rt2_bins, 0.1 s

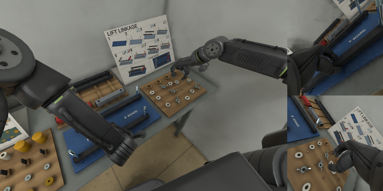R 500 -346 135, 1 0 -100, 81 59 0, 31, tips 13 18 104, 20 61 105, 5 61 105, -8 34 55, -17 33 50. L 364 9 32, 11 3 -99, -96 -27 -11, 18, tips 12 -23 105, 20 -54 105, 6 -54 106, -8 -35 47, -18 -35 43. Base. Head -20 50. Camera 126 -29 540, 60 -22 -77, -34 -94 0

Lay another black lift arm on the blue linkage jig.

0 118 139 118 128 129 139 154 128 128 128 128 128 128 128 128 128 128 128 128 128 128 128 129 128 140 128 128 124 189 128 129 128 128 127 128 128 127 128 128 128 128 128 128 128 128 128 128 128 128
